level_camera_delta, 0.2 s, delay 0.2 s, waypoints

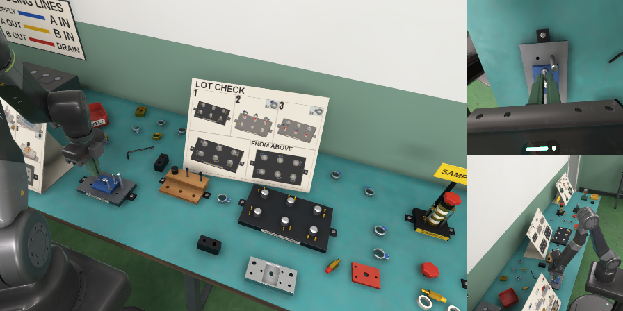R -374 644 607, 0 100 0, 34 0 94, 4. Base. Camera 716, 4 68 73, 100 -5 0

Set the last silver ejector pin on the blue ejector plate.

R500503501500500500496 B500501500
